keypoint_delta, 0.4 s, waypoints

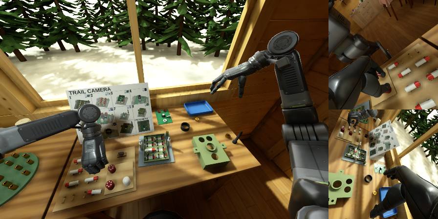R 283 275 435, 0 100 0, -96 0 30, 96, tips 15 -12 123, 21 106 124, 4 106 125, -13 107 122, -28 104 102. L -265 477 201, 1 100 0, -22 0 98, 10, tips 15 -29 125, 15 -65 125, 7 -43 73, -10 -40 65, -21 -40 59. Base. Camera 562, 1 65 76, 100 -1 0

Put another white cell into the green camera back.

R499500500501500500501500500t500500500r500500500 L456539475497499503499499495t500500500i500500500m500500500r500500501l500501500 B500500500
